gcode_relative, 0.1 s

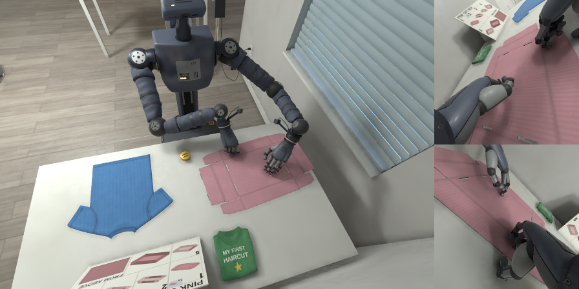R 504 133 779, 7 2 -100, 98 21 7, 25, tips 16 19 106, 16 74 108, 6 43 74, -10 40 66, -22 39 60. L 631 311 793, 4 -5 -100, -57 82 -6, 10, tips 48 -85 81, 22 -109 123, 4 -111 126, -13 -112 121, -29 -105 101. Base. Camera 987 -128 1677, -50 18 -85, 27 96 5

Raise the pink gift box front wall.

T1 G91 G1 X-0.4 Y-0.1 Z-0.3 A0.0 B0.0 C0.0 S24.7
T2 G91 G1 X0.0 Y0.0 Z0.0 A0.0 B0.0 C0.0 S11.4
T2 M100 (thumb) -0.1 0.2 -1.2
T2 M100 (middle) 0.1 -1.7 -1.3
